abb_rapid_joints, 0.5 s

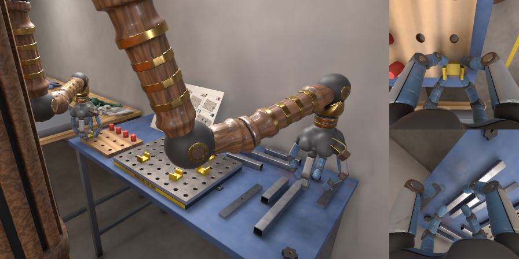R joints 36 14 -11 94 3 -108 -114, 574 -487 1005, 0 0 -100, 0 100 0, 59, tips 0 -40 179, 39 0 179, 0 40 179, -40 0 179. L joints 10 -1 37 95 1 -94 -1, 387 573 890, 0 0 -100, -69 -72 0, 46, tips 0 33 179, 32 2 179, -1 -32 179, -32 -1 179. Torso joints 652. Base. Camera -163 -663 1454, 69 61 -39, 67 -74 1
T_ROB_R: MoveAbsJ [35.7,13.6,-10.9,94.2,2.7,-107.5,-114.2], vmax, fine, tool0;
T_ROB_R: g_MoveTo 59.4;
T_ROB_R: Set_thumb [0.0,-39.5,178.7];
T_ROB_R: Set_index [39.5,0.0,179.0];
T_ROB_R: Set_middle [0.1,39.5,178.9];
T_ROB_R: Set_ring [-39.5,0.0,178.9];
T_ROB_L: MoveAbsJ [9.9,-1.0,37.1,95.3,0.7,-94.4,-0.8], vmax, fine, tool0;
T_ROB_L: g_MoveTo 45.6;
T_ROB_L: Set_thumb [0.0,32.7,178.8];
T_ROB_L: Set_index [32.2,1.6,178.6];
T_ROB_L: Set_middle [-1.1,-32.4,178.6];
T_ROB_L: Set_ring [-32.3,-1.1,179.1];
Set_torso [652.1];
Set_base [0.0,0.0,0.0];

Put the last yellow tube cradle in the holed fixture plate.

T_ROB_R: g_MoveTo 59.6;
T_ROB_R: Set_thumb [0.0,-39.6,178.7];
T_ROB_R: Set_index [39.7,0.0,179.2];
T_ROB_R: Set_middle [0.1,40.0,179.2];
T_ROB_R: Set_ring [-40.0,0.0,179.2];
T_ROB_L: MoveAbsJ [9.5,-1.3,36.5,99.3,0.8,-98.2,-2.3], vmax, fine, tool0;
T_ROB_L: g_MoveTo 29.1;
T_ROB_L: Set_thumb [0.0,24.7,175.0];
T_ROB_L: Set_index [21.2,-1.4,173.6];
T_ROB_L: Set_middle [2.2,-23.4,174.6];
T_ROB_L: Set_ring [-18.7,3.1,173.8];
